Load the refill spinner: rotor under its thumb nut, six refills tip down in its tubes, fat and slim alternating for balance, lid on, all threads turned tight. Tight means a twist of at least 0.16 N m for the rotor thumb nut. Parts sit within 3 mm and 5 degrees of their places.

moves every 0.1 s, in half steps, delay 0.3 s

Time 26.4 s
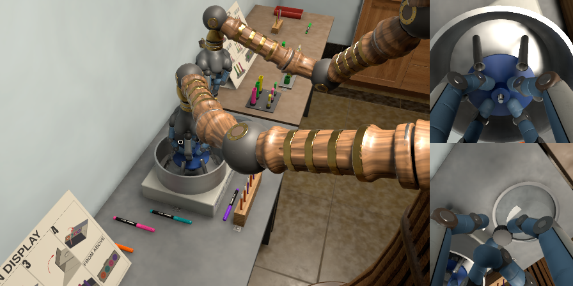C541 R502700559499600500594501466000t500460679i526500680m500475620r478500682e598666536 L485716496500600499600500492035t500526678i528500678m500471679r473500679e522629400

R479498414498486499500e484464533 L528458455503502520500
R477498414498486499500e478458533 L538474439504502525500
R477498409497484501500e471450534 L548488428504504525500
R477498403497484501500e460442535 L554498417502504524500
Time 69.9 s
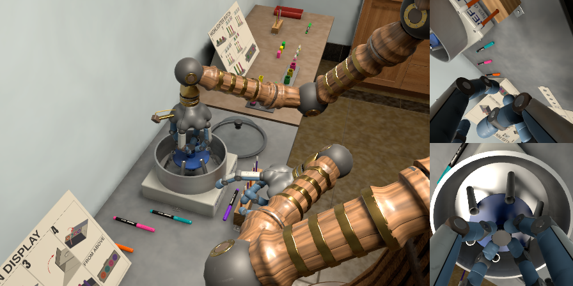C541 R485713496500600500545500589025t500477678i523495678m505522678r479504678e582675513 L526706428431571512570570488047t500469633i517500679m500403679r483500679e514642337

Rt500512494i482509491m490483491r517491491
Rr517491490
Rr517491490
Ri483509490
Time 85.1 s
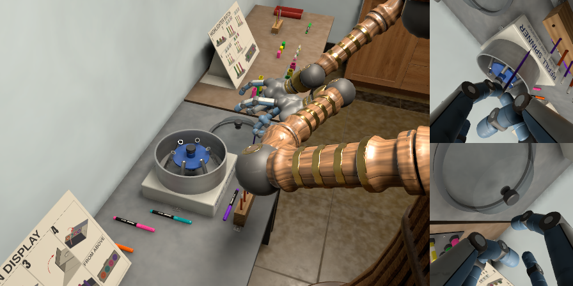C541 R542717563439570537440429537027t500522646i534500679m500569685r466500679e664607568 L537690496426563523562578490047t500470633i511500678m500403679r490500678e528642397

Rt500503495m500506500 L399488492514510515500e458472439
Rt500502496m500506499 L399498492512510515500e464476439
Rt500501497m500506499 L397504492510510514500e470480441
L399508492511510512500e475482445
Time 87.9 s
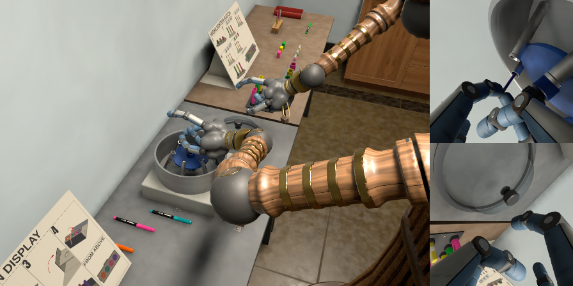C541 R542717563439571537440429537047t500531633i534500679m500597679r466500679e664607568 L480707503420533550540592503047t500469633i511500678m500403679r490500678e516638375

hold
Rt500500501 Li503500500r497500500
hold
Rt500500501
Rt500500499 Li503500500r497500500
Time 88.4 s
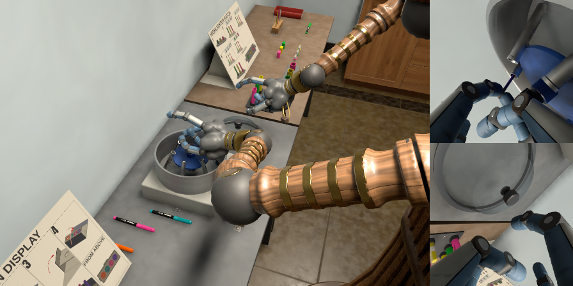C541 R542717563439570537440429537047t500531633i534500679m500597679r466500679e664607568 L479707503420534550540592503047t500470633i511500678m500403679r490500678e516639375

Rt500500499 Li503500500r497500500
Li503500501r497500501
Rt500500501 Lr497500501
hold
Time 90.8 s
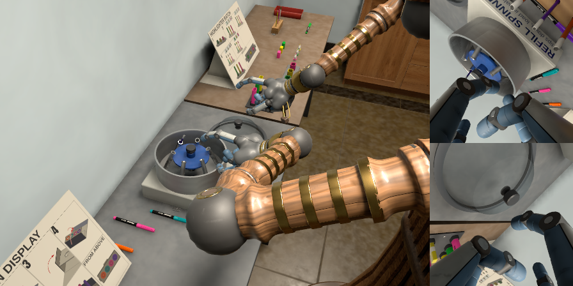C541 R542717563439570537440429537047t500531633i534500679m500597679r466500679e664607568 L514705467441568543561573468047t500469633i517500679m500403679r483500679e506627352

L534534463487504489500
L518538479492502493500
L505540491
L501538496498500499500e507514509
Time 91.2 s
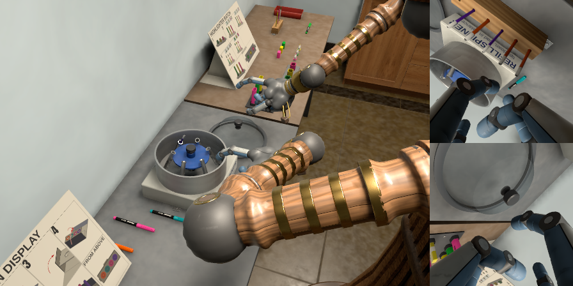C541 R542717563439570537440429537047t500531633i534500679m500597679r466500679e664607568 L526711454451580535566560455047t500470633i517500679m500403679r483500679e505625347

L501532498
L501526498
L501514498
hold
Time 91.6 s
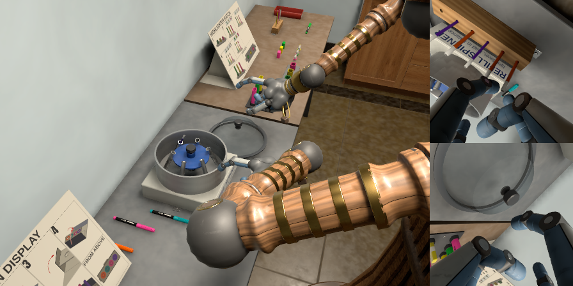C541 R542717563439570537440429537047t500531633i534500679m500597679r466500679e664607568 L527720453452582533567558453047t500469633i517500679m500403679r483500679e507629347

hold
Li497500500r503500500
hold
hold
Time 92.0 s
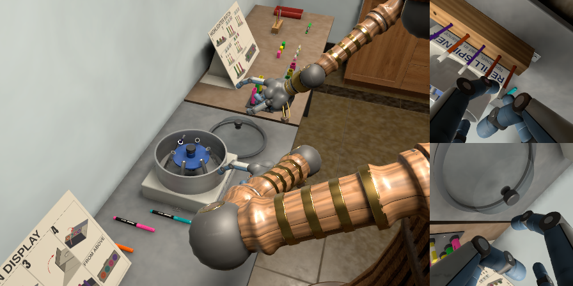C541 R542717563439570537440429537047t500531634i534500679m500597679r466500679e664607568 L526723453452582533567558453047t500469633i517500679m500403679r483500679e507630347

Li497500500r503500500
Li497500500r503500500
Li496500499r504500499
Li495500498r505500498
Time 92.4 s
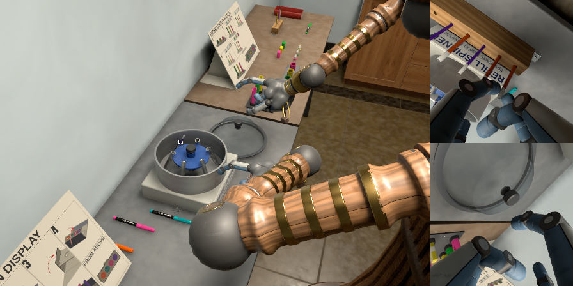C541 R542717563439570537440429537047t500531633i534500679m500597679r466500679e664607568 L526723453453582533567558453047t500470633i515500679m500403679r485500679e507630347

Li494500497r506500497
Li494500497r506500497
Li494500496r506500496
hold
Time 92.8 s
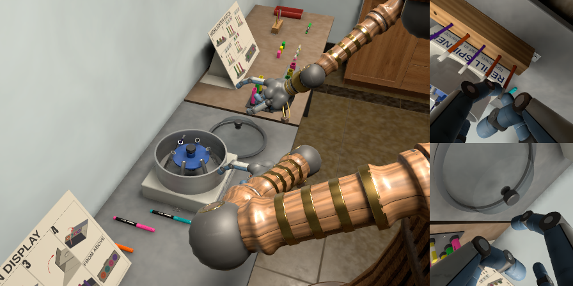C541 R542717563439570537440429537047t500531633i534500679m500597679r466500679e664607568 L526723453453582533567558453047t500469633i512500679m500403679r488500679e507630347

Li494500497r506500497
L503496499
L503486499i495500498r505501498
L501470498
L501446498e487470502
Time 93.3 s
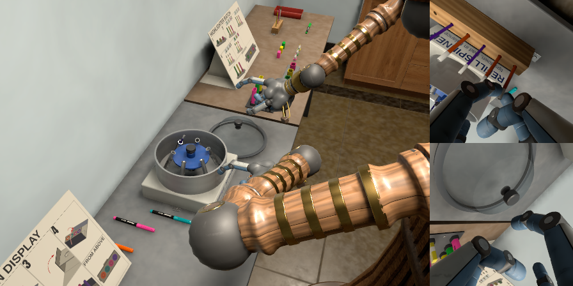C541 R542717563439570537440429537047t500531634i534500679m500597679r466500679e664607568 L526723453452582533567558453047t500469633i511500678m500403679r489500678e507630347

L501426496e482456504
L500412500498500506500e482456510
L499408504498500512500e484460522
L491406514498500516500e485454537
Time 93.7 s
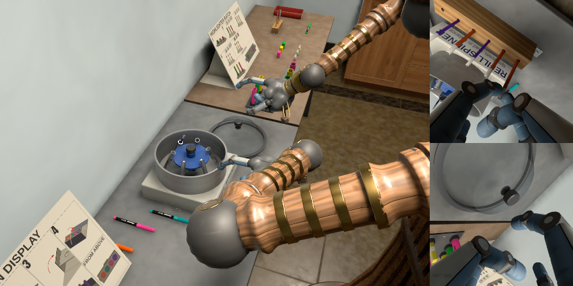C541 R542717563439570537440429537047t500531633i534500679m500597679r466500679e664607568 L526716453453582533567558453047t500470633i512500679m500403679r489501679e506627347

L478406526497500520500e488450553
L463418544496500524500e491454562
L452436559496498524500e496460571
L442458569497498522500e501466570
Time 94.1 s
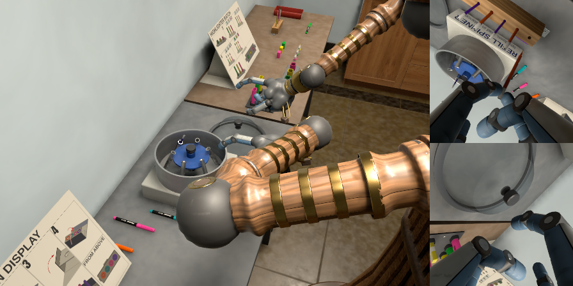C541 R542717563439570537440429537047t500531633i534500679m500597679r466500679e664607568 L525696454447578532563562453047t500469633i512500679m500403679r489501679e502617350

L436478575497500520500e505476565
L431492577497500520500e508484562
L431500576498500518500e512492562
L431504576500502517500e515494560
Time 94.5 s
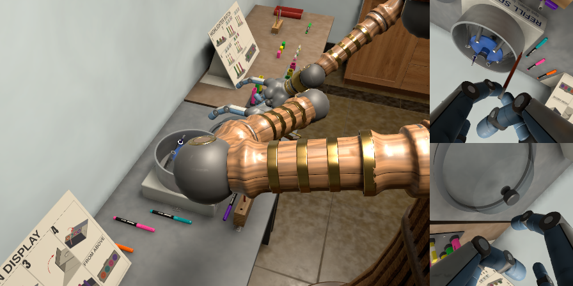C541 R542717563439570537440429537047t500531634i534500679m500597679r466500679e664607568 L514682467435570529552570451047t500469633i512500679m500403679r489501679e501608364

L434506574500502517500e517498559
L438514561499502515500e518502553
L448524545498502512500
L464526525
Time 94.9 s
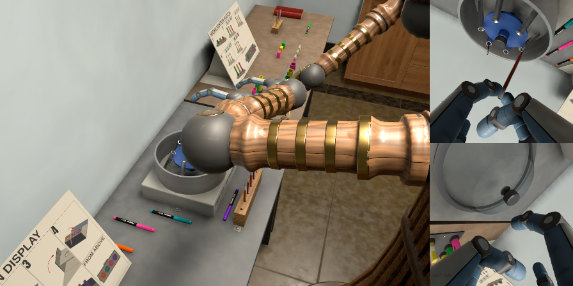C541 R542717563439571537440429537047t500531633i534500679m500597679r466500679e664607568 L498681484426561528542575449047t500470633i512500679m500403679r489501679e503605378

L478524507
L492516497502502501500
hold
hold
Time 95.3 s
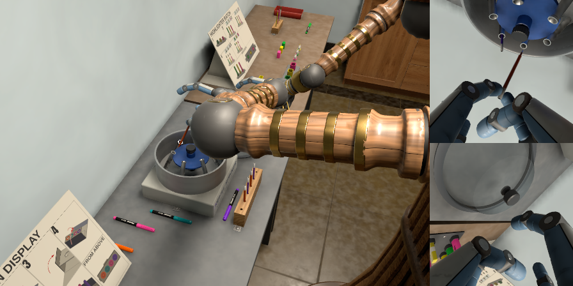C541 R542717563439571537440429537047t500531633i534500679m500597679r466500679e664607568 L486685496421555527536577448047t500469633i512500679m500403679r489501679e507607386

hold
L496506499
L489514496
L487520495
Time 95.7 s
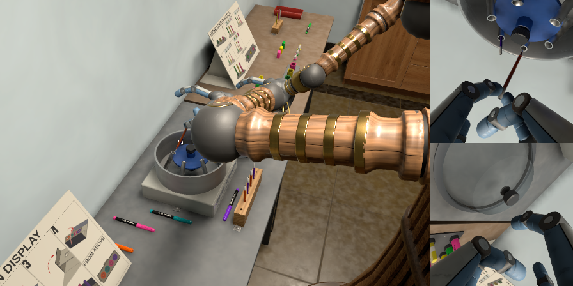C541 R542717563439570537440429537047t500531634i534500679m500597679r466500679e664607568 L485687495421554528535578448047t500469633i512500679m500403679r489501679e507608386

L487526495502500501500e505512504
L485540495e507518505
L481550493e509526503
L477556492e510530501
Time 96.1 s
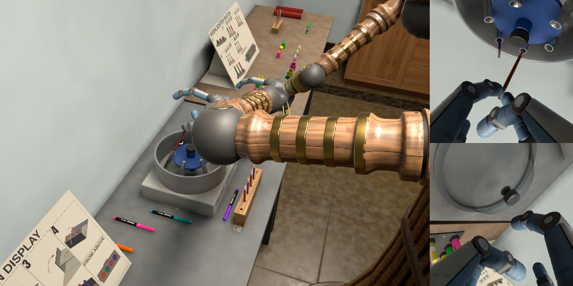C541 R542717563439570537440429537047t500531633i534500679m500597679r466500679e664607568 L483690495421554528535578448047t500470633i512500679m500403679r489501679e507610385

L477550492e510528501
L486538493
L491522495
hold
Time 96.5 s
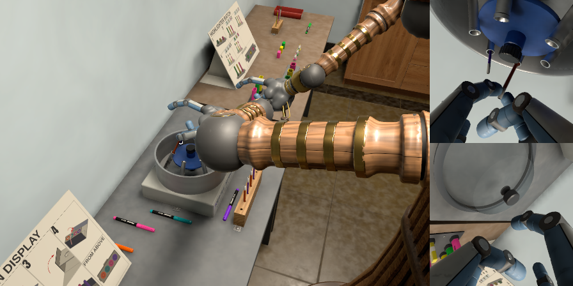C541 R542717563439570537440429537047t500531633i534500679m500597679r466500679e664607568 L478701495421554528535578449047t500469633i512500679m500403679r489501679e509614386

L501500496
hold
hold
Li503500500r497500500
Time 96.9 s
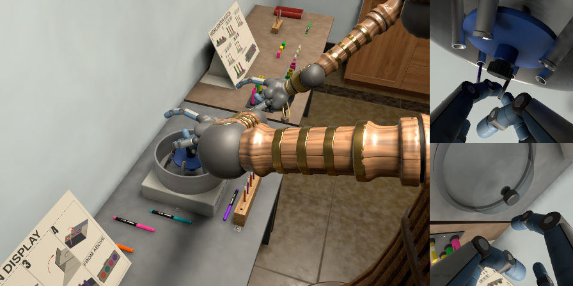C541 R542717563439570537440429537047t500531634i534500679m500597679r466500679e664607568 L475707494421554528535578449047t500469633i512500679m500403679r489501679e510618385

hold
hold
Li503500500r497500500
Li503500500r497500500
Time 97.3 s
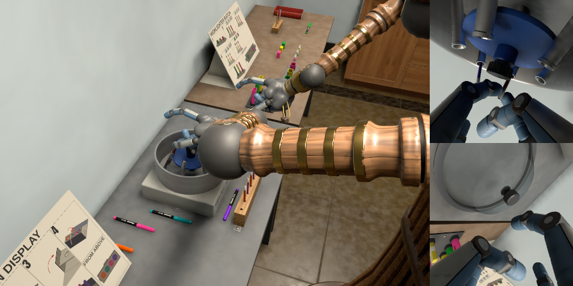C541 R542717563439570537440429537047t500531633i534500679m500597679r466500679e664607568 L475707494421554528535578449047t500470633i512500679m500403679r488501679e510618385

hold
hold
hold
hold
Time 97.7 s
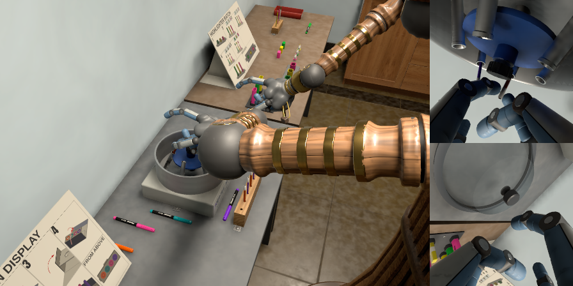C541 R542717563439570537440429537047t500531633i534500679m500597679r466500679e664607568 L475707494421554528535578449047t500469633i515500678m500403679r485501678e510618385

L510486497
L518474496
L530466493501500498500e494482500
L541464485501500496500e491482495
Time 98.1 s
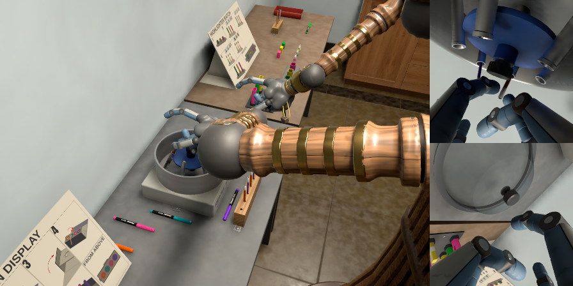C541 R542717563439570537440429537047t500531634i534500679m500597679r466500679e664607568 L476707494421554528535578449047t500469633i517500679m500403679r483501678e510618385

L557476469505500493500r499499500e490494480
L572496453506500489500e491508465
L584508442507500486500e492516457
L588512437508500484500e493522453
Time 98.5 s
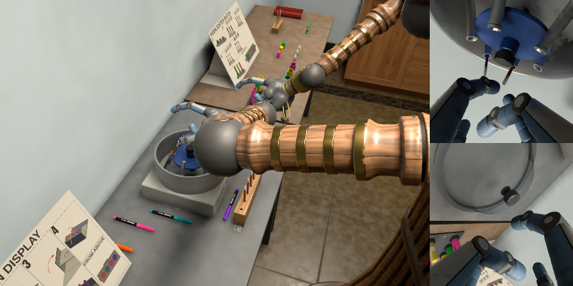C541 R542717563439570537440429537047t500531633i534500679m500597679r466500679e664607568 L483700492422555529537578449047t500470633i517500679m500403679r483501678e508615383

L589514438508500484500e497526454
L589518440508500484500e501530456
L589522440508500484500e503532456
L587526439508500484500e506536458
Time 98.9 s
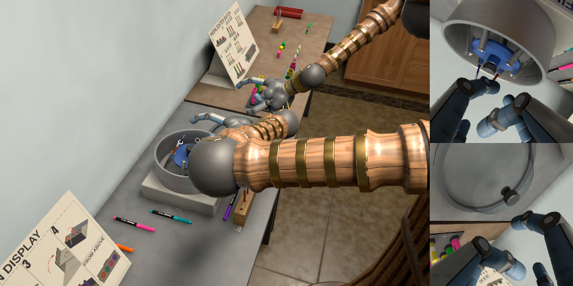C541 R542717563439570537440429537047t500531633i534500679m500597679r466500679e664607568 L501702480429562533545576453047t500470633i517500679m500403679r483500678e506617373

L583528444508502484500e508536458
L573530449507502486500e510534465
L553534463505500491500e512532479
L529538478502500494500e512528489
